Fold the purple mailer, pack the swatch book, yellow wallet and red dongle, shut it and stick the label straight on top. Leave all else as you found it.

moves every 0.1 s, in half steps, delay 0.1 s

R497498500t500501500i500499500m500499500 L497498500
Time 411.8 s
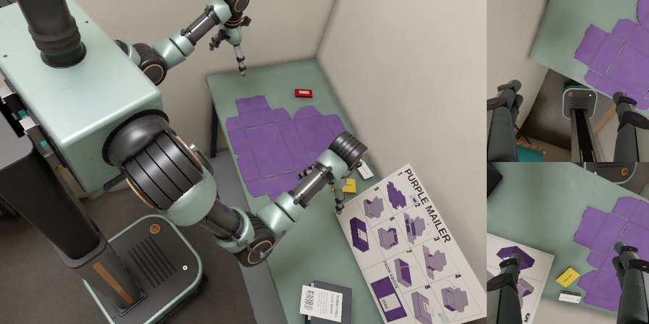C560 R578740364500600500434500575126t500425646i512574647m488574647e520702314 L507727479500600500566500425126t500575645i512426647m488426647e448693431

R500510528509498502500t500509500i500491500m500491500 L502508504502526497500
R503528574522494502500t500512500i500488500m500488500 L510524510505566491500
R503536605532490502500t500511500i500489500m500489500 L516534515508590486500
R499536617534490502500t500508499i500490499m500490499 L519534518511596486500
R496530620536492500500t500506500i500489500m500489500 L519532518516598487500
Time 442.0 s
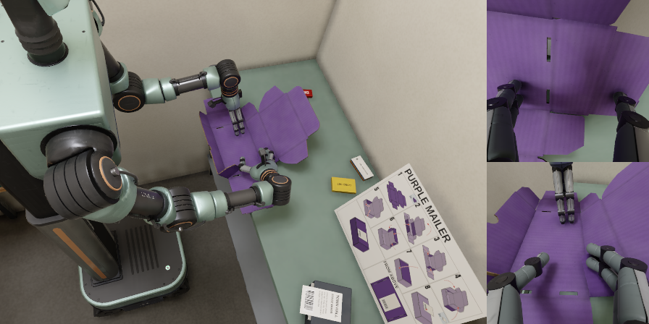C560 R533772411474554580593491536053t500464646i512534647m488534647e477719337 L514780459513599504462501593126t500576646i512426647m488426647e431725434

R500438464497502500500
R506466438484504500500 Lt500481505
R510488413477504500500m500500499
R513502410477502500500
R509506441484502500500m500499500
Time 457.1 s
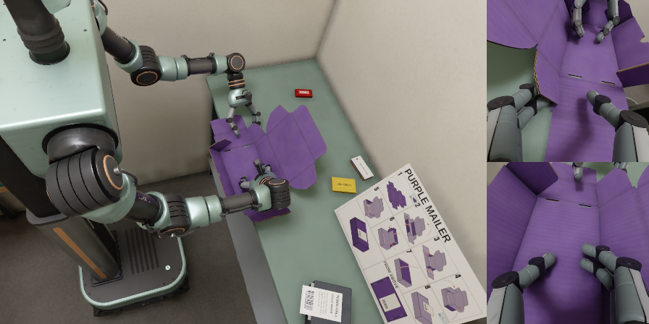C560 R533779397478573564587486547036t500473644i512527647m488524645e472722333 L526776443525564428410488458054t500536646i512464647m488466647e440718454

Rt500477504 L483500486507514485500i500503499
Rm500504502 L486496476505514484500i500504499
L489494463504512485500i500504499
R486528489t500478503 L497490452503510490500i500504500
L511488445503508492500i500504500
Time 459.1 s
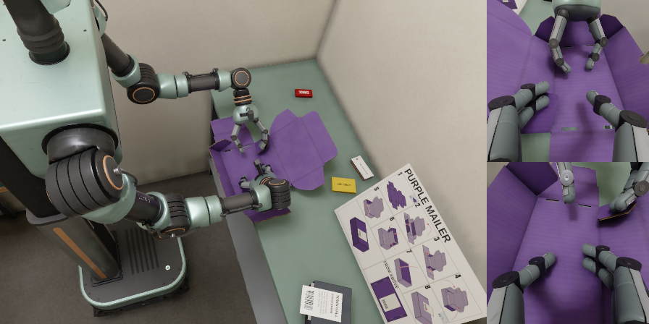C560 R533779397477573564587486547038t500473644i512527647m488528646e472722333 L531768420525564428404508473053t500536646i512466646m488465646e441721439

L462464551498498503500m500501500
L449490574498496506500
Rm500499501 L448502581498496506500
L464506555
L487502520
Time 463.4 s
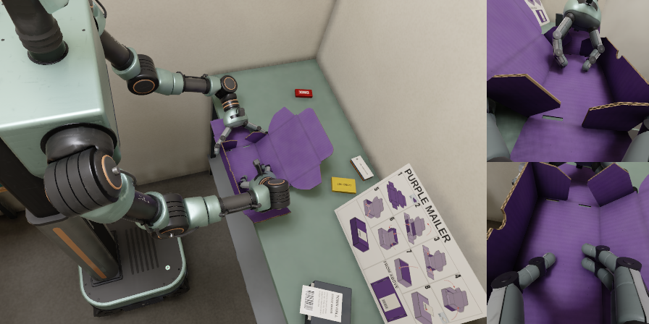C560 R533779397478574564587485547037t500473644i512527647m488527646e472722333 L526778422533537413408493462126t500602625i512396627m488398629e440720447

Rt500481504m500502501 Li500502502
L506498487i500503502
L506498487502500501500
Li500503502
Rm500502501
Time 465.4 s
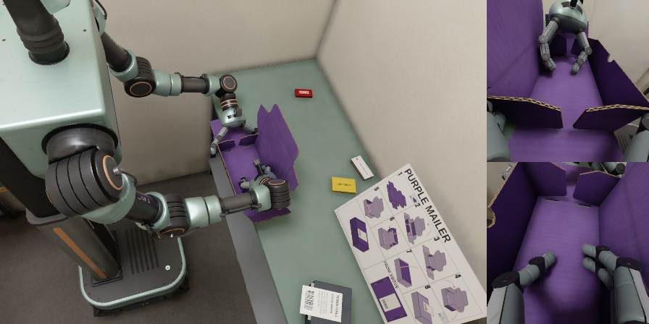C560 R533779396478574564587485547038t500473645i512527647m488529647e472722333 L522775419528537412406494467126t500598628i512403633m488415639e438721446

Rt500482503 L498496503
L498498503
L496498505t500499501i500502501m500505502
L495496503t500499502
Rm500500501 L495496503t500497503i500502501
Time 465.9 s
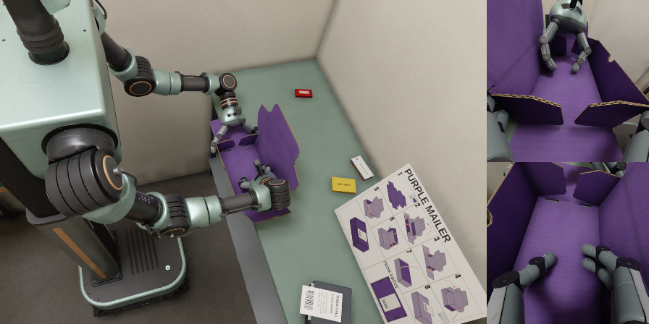C560 R533779396477574564587486547037t500473645i512527647m488528646e472722333 L522775421528537412406494467126t500597629i512406634m488416641e437721447

L498498503
Li500502501m500503502
Li500502501m500504503
hold
Lt500498501i500502501m500505503
L498500499t500497502i500503501m500506503
L498498499m500507503
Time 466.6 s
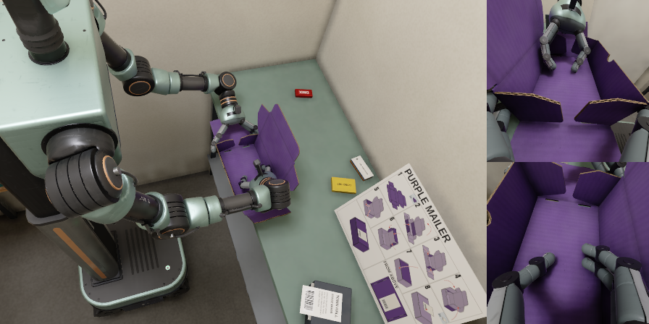C560 R533779396478573564587486547037t500473645i512527647m488527647e472722333 L522774421528537412406495467126t500595632i512409636m488418642e437722447

L500498500i500502501
Rm500501500 Lt500498502i500502501m500507504
L499498502t500497502m500507503
Li500502502m500508504
Rt500483503 Lt500496503i500503502m500510504
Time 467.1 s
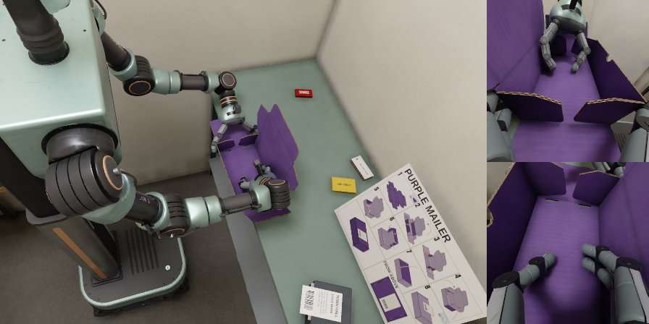C560 R533779396478573564587486547037t500473645i512527647m488528647e472722333 L522774422528537412406494468126t500593633i512413637m488420643e437722447

Lt500496503i500504502m500510504
Lt500495503i500505502m500511504
Lt500494504i500505503m500512505
Li500504503m500512505
L498498499t500495503i500505503m500512505
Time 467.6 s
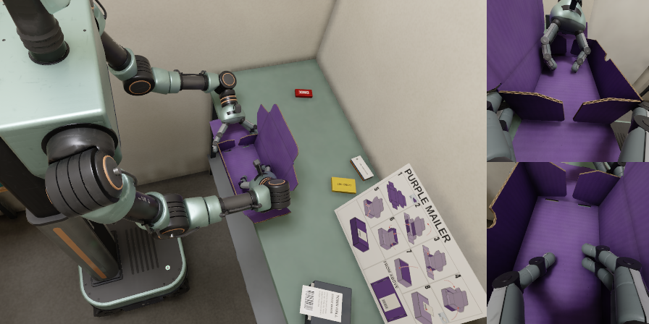C560 R533779396478574564587486547037t500473645i512527647m488528647e472722333 L522774422528537412406494468126t500589636i512417639m488423644e437721448

L498498499t500492504i500509504m500516506
Lt500492505i500510505m500516506
L498498499t500492504m500517506
Lt500488507i500512506m500520504
L499500494500500500500t500489506
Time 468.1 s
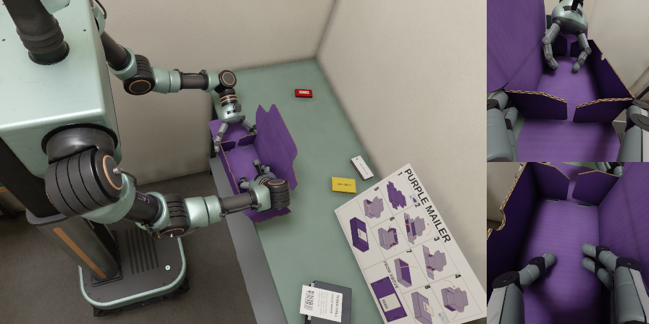C560 R532779396477574564587486547037t500473645i512527647m488527647e472722333 L522774423528538412406494467126t500583640i512423643m488428647e437721448

Rm500502500 L499500494t500493504i500507504m500514503
Lt500495502i500503501m500509502
R491526493 Lt500496502i500501501m500508502
R492510494 Lt500497502i500501501m500506502
R491492495497498500500m500502499 Lt500498501i500500501m500505501
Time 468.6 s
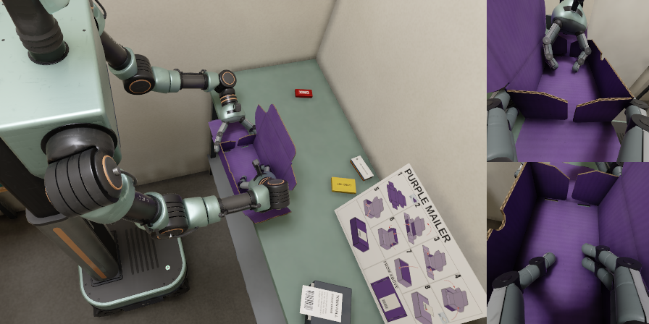C560 R532779396478574564587485547037t500473644i512527647m488528647e472722333 L521774423528537412406494467126t500584640i512423644m488430646e437721448

R491470495499496502500 Li500501500m500504501
R491450495500496500500t500492501m500501500 Lt500497502i500500499m500503501
R489432494t500508499m500499500
R483426492t500513498 Li500498499
R483422489t500512498 Lt500498501m500502501
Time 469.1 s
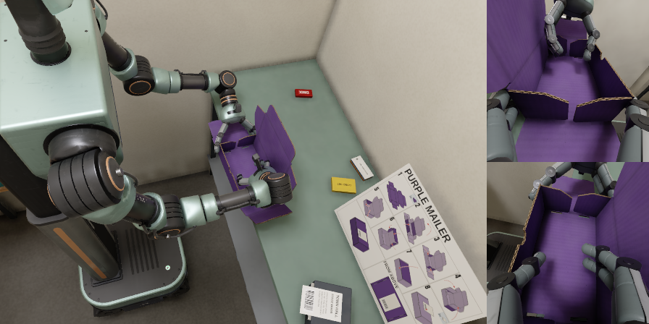C560 R530767395476575562586486549049t500462647i512528647m488529646e469723333 L522774422528538412406494467126t500585640i512422644m488430646e436722448

R485428483503502500500
R497476465514522488500
R509530441523544477500
R508540422528554474500
R503522416528554474500 L497498498
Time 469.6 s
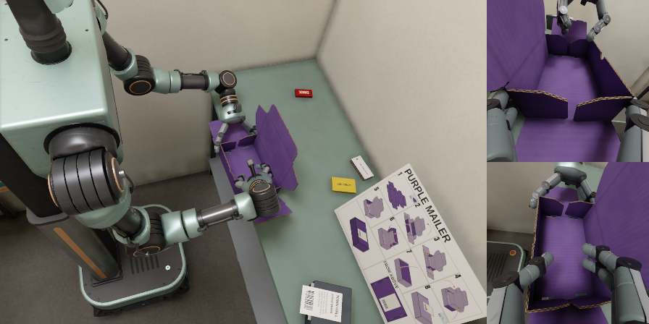C560 R530761386499568573592472528040t500471646i512528647m488528646e458727322 L522774423528537412406494467126t500585639i512421643m488429646e436722448

R494500411527552476500
R487484408527552476500 Li500499500
R480468407526550477500
R475460409525546482500
R483470415520536488500
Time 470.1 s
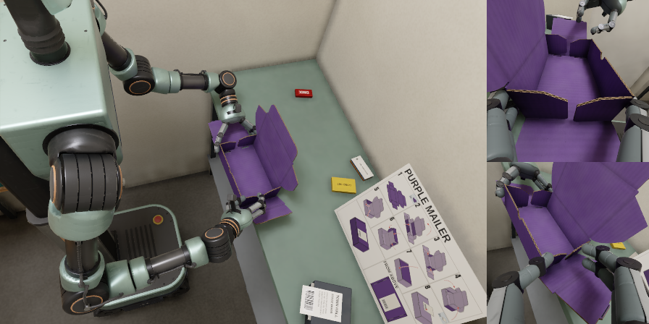C560 R529759364543548577586454480040t500471646i512528647m488528646e430721290 L522774423528537412406494467126t500585639i512420643m488429646e436722448

R495488422515526494500
R516510428508516496500
R528524436
R522518456
hold
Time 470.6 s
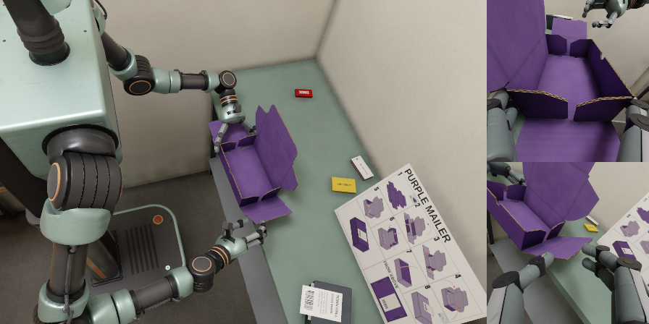C560 R531758342561537571577452458040t500471646i512528647m488528646e427709270 L522774422528538412406494467126t500585639i512419643m488429646e437721448

hold
hold
hold
R499500502
R499500502
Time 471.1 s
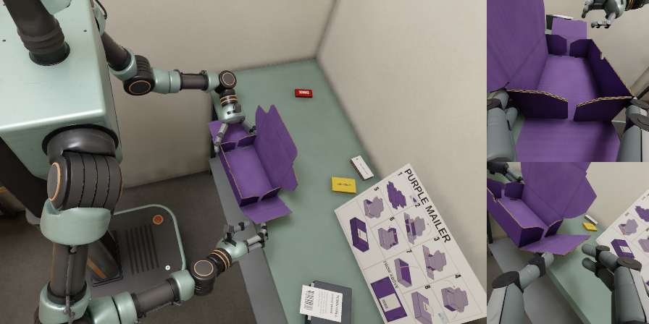C560 R532758341561536571577452458040t500471646i512528647m488528646e428709269 L522774422528538412406494467126t500585639i512419643m488429646e436722448

hold
hold
R500530490507506511500t500496500i500505500m500504500
R505560481515510522500t500494500i500507500m500506500
R511562480517510524500
R518548487514508521500
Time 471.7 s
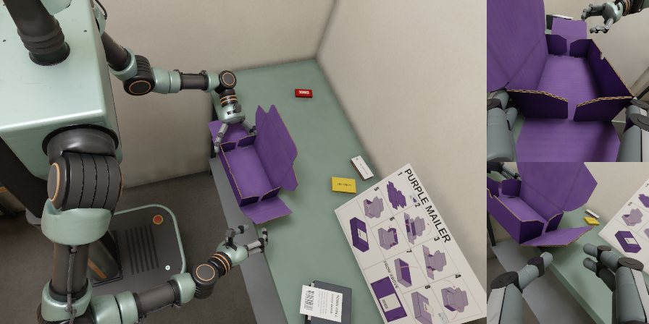C560 R532763340561537570578458454044t500469646i512530647m488530646e429711272 L522774422528538412406494467126t500585639i512419643m488429646e436722448

R531526499507504513500
R541504512
R541492520502502504500
R533486523504504508500
R514480527506506515500
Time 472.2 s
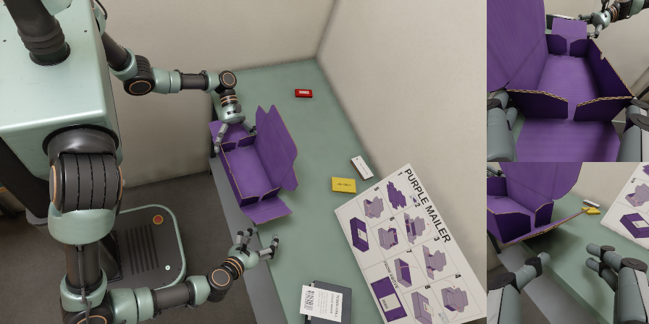C560 R541771340559539571581474447052t500465646i512534647m488534646e436717278 L522774422528538412406494467126t500585639i512419643m488429646e436722448

R500474528508506519500
R493472531511508522500
R491472534513508523500
R490474535509506520500
R489476540506504518500
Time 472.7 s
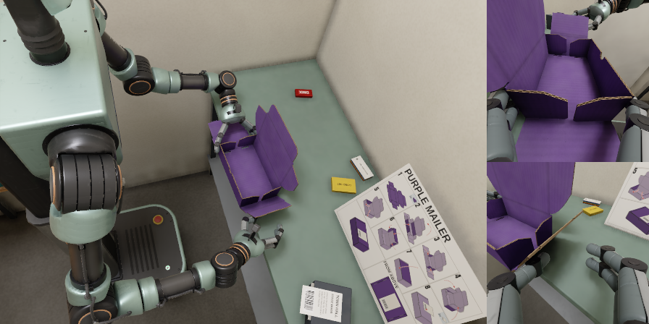C560 R542765348556543571580492441052t500465646i512534647m488534646e437719281 L522774422528538412406494467126t500585640i512419643m488429646e436722448

R484478546506504515500
R481480549504502514500t500499500
R481484546504502514500
R484488543506504515500
R485498534508508519500
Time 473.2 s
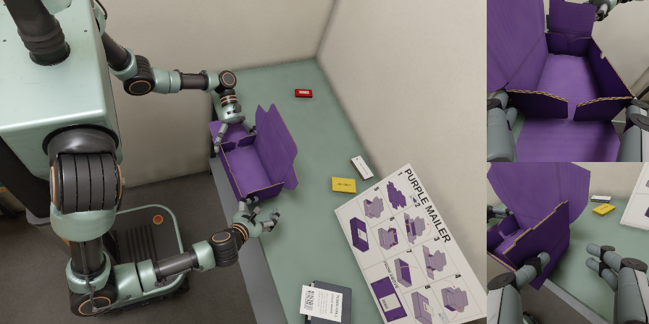C560 R539760360552547571578507438052t500465645i512534647m488534646e434722290 L522774423528538412406494467126t500585639i512419643m488429646e436722448

R486504530509510520500
R487512533508512522500
R489516533507510521500t500494501
R493512522504506514500
Rt500491502
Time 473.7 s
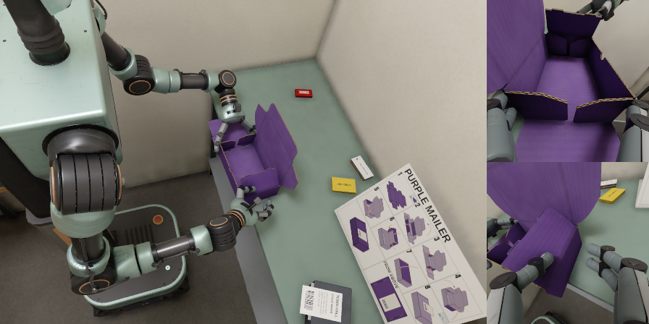C560 R536762369549551570570525433047t500470644i512534647m488534646e432725302 L522774423528538412406494467126t500585639i512419643m488428646e436722448

R496502502t500491501
Rt500492501
Rt500493501
hold
hold
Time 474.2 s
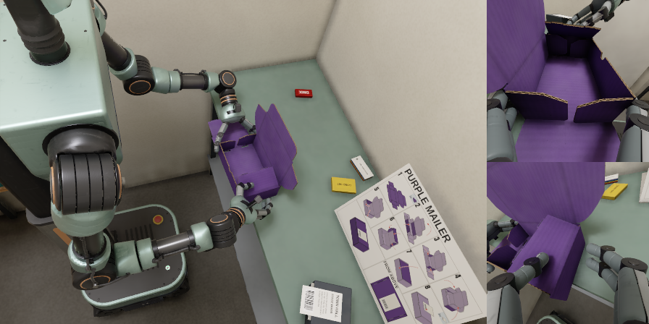C560 R535762370549552570568527432054t500463646i512534647m488534646e432725303 L522774423528538412406494467126t500586639i512419643m488428646e436722448

Rt500497500
Rt500498500
R499504502499500502500t500499500 Lt500499501m500502501
R503510515499504504500 Lm500501500
R509516527499506507500t500500501 Lt500501499i500499499m500499500
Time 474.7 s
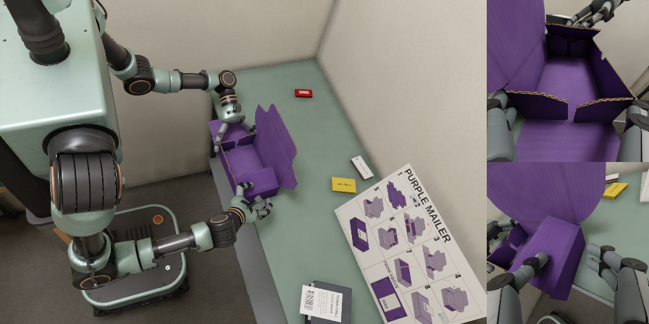C560 R535763370548552570568528432055t500462646i512534647m488534646e432725304 L522774423528538412406494467126t500586639i512419643m488428646e436722448

R516522531498504509500t500501500 Lt500502498i500497498m500498500
R520524526495502506500 Lt500503497i500496497m500496500
R524524522492502504500t500502499 Lt500504497i500495497m500495499
R522524517492500504500t500503499 Lt500501499i500497498m500489493
R514514508 Lt500498501i500499499m500491494
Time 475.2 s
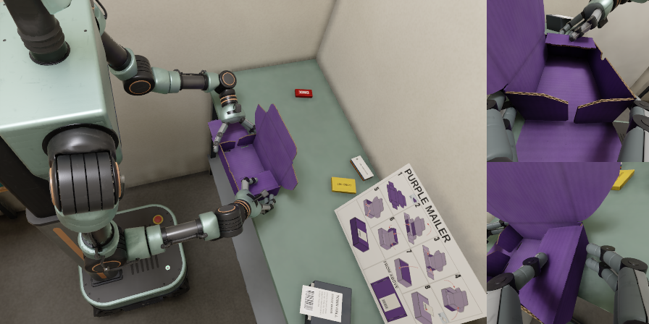C560 R539768377547556568564530430056t500461646i512534647m488534646e437727314 L522774423528537412406494467126t500588637i512416641m488424645e436722448

Rt500503500 Lt500497502
Rt500503500 Lt500498502
R498500499
Rt500503500
Rt500503500
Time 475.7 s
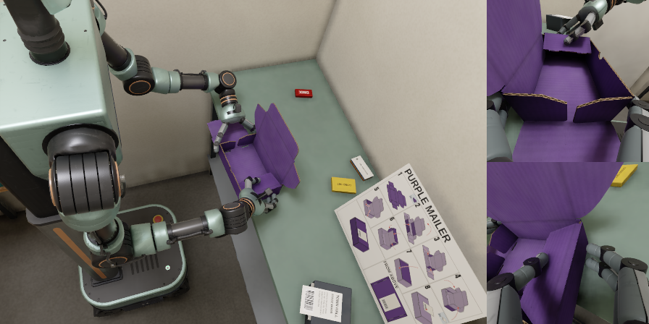C560 R542770378546559566564530429054t500463645i512534647m488534646e439728316 L522774423528537412406494467126t500587638i512414639m488414639e436722448

hold
Rt500503500 L497498500
hold
hold
R501500498498500499500i500499500m500499500 Lt500498501
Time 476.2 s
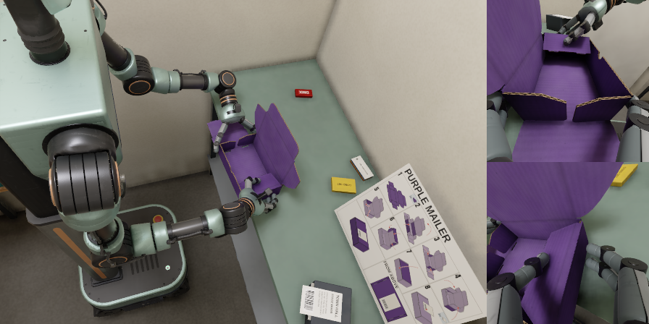C560 R542770378546559566564530429053t500464645i512534647m488534646e439728316 L521774423528538412406494467126t500587638i512414639m488414639e436722448

R511506499494496498500t500501500i500495500m500495500 Lt500494504i500504503m500505503
R520512501492492501500t500500501
R519514502491496505500t500499500i500495500m500495500 L500498500t500495503i500504503
R510512500491504511500i500495500m500495500 Lt500500499i500499500m500504503
R501506498494510513500t500501500i500495500m500495500 Lt500492503i500507503m500504502
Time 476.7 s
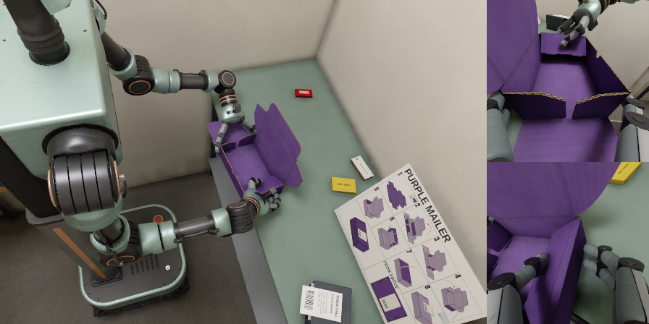C560 R545773379543563565566527430049t500463646i512530647m488530646e444728317 L522774423528538412406494467126t500582641i512416641m488419642e436722448

R497502498496516515500t500501500i500495500m500495500 Lt500482507i500515506m500511504
R497500498496518517500t500501500i500495500m500495500 Lt500475508i500521507m500517505
R496502499496518517500i500495500m500496500 Lt500478507i500517506
R496502499496518517500i500495500m500495500 Lt500480506i500513505m500514505
R497502498496516517500i500495500m500501500 Lt500487505i500507503m500509504
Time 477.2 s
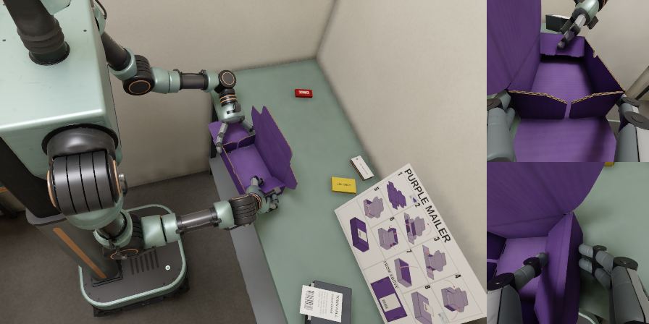C560 R545774378541571557551533421043t500463646i512523647m488523646e445728322 L521774423528537412406494468126t500575645i512426645m488426645e436722448

R497502498498514516500i500495500 Lt500491504i500503502m500506503
R497504498497512513500i500495500 Lt500493503i500501502m500505503
R497506498498508509500t500504499i500497499m500496499 Lt500495502i500500501m500504502
R498506499t500514497i500492496m500489497 Lt500496502i500501501m500503502
R500508497t500523495i500486494m500483495 Lt500497502i500502501m500502501
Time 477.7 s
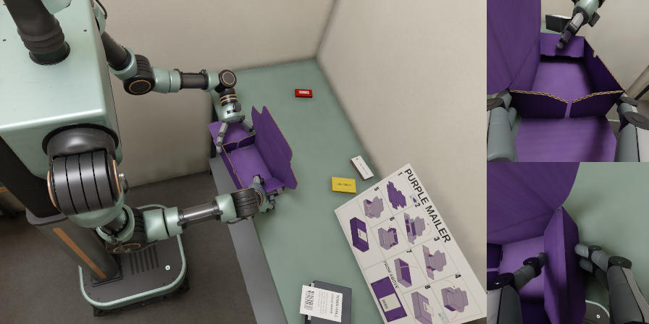C560 R544775378538578550537537415041t500462645i512518647m488524647e446728325 L521774423528537412406494468126t500576645i512423645m488425646e436721448

R500508497t500524494i500485494m500482494
R498506499t500519494i500483494m500481494 Lt500496501m500501500
R496504502t500514495i500483494m500481494 Lt500496501i500501500
Ri500484495
Rt500515495 Lm500500501
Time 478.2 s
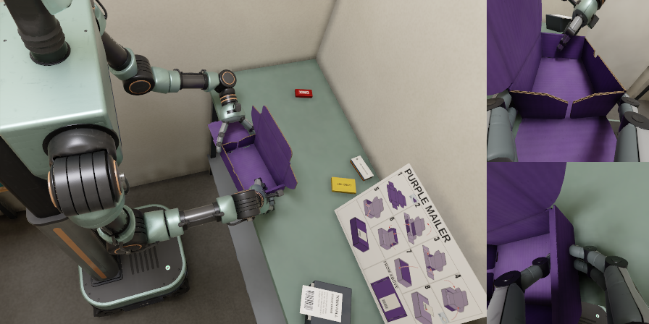C560 R545777377538578550536537414017t500478643i512510644m488515644e446728324 L521774423528538412406494468126t500578644i512423645m488425646e436722448

Ri500486495 Lt500497501m500500501
Rm500484494
R496504502 Lm500501500
R497504500498500496500 L502498491500496500500
R499504494495498491500 L502498484500494500500t500498502
R501506493493498489500 L504498483498494499500
R503506490492498491500 L504498483498494499500
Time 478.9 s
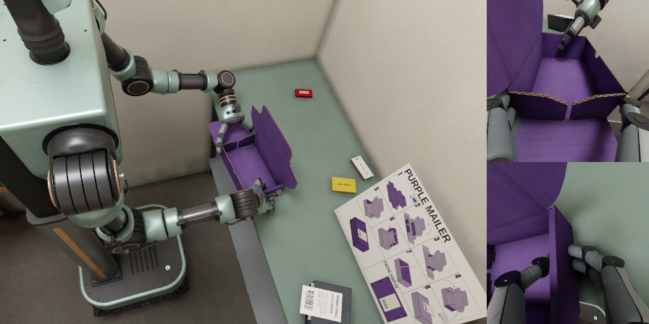C560 R545776376541578548538534414017t500476644i512508645m488513645e445728325 L521774422530538412406494465126t500579643i512422644m488423645e435722447

R502508488490498490500 L505498481500494500500
R502508488492498488500 L507498482500494500500
R502510488492498488500 L507498482500492500500
R502510488489498488500 L507498482501492498500t500495502
R500512487489498488500 L505500484501492498500
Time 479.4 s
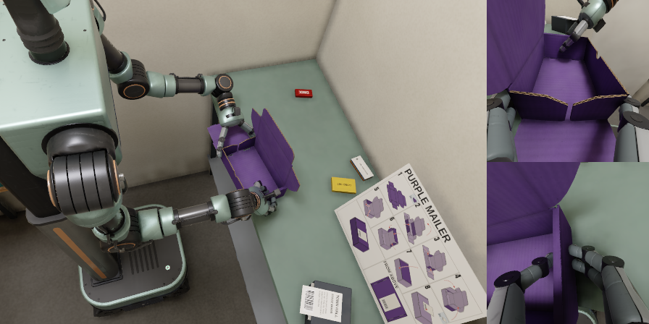C560 R546776374548576543542524412016t500476644i512508645m488512645e442727325 L522774419534537414408494461126t500581643i512422644m488423645e432724444

R500512487490498490500 L507500482500492500500
R500514484489498488500i500485492m500487495 L507498482500492500500
R501514486489498488500 L507498482500492500500
hold
R495514493
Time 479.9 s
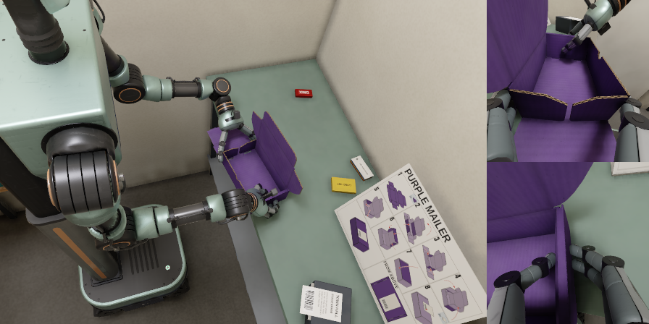C560 R548776371555574538544513411016t500477643i512509646m488511645e440727326 L523774416538537416410494457126t500580643i512422644m488423645e430725441

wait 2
R495512493t500519493i500481490m500485493
R497508495
R497506495t500520493
Ri500480489
R495504496502500501500
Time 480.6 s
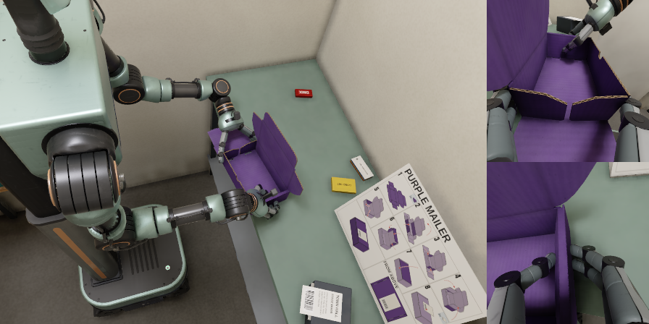C560 R548776371556574537544512411016t500477643i512509646m488511645e439727326 L523774416539537416411494456126t500580643i512423644m488423645e430725441

R495504496505500504500 Li500501501
R497502495508498503500
R497502495509498505500
R497502498509498505500
R497502498509498505500
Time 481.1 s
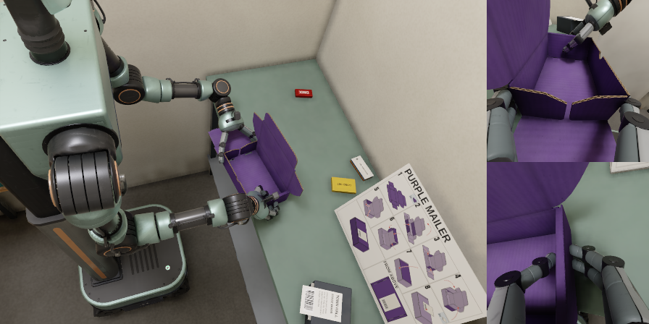C560 R548776370554574541543518412016t500477643i512509646m488512645e440728323 L524774415539538416411494456126t500580643i512422645m488423645e430725441

R496500499512500504500
R496500499512500504500
R497500500512500504500
R497498500509500505500
R497498500508500503500
